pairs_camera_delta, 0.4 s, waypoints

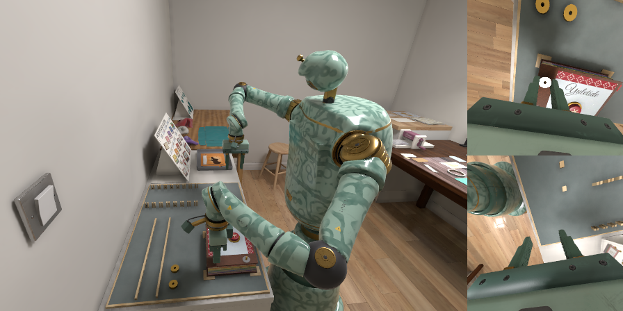R 3 48 1066, -5 91 42, -99 1 -14, 54. L -53 303 716, -5 91 42, -13 -42 90, 23. Base. Camera 1462, 5 -91 -42

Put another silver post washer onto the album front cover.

R: position x=+0 y=+0 z=+0 | L: position x=+5 y=+4 z=+3 rotation rx=+0.0 ry=+0.1 rz=+0.0 grip=-10 | base forward=+0 left=+0 turn_left=+0.0
